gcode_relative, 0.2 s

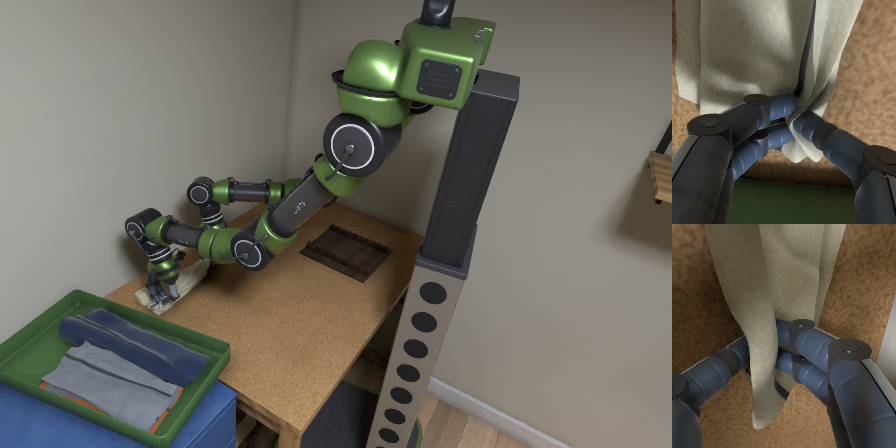R 575 12 56, 26 -2 -97, 96 -7 26, 1, tips 0 -24 143, 12 -6 144, -12 -6 144. L 595 206 29, 17 -1 -99, -98 11 -17, 0, tips 0 14 144, 12 0 145, -12 1 144. Base. Camera -107 980 939, 24 -82 -52, -93 -35 13

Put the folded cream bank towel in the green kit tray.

T1 G91 G1 X0.0 Y0.0 Z0.0 A0.0 B0.0 C0.0 S0.0
T2 G91 G1 X0.0 Y-0.4 Z0.1 A-0.3 B-0.4 C0.0 S0.0
T2 M100 (thumb) 0.0 1.3 1.0
T2 M100 (index) 0.0 -1.1 0.3
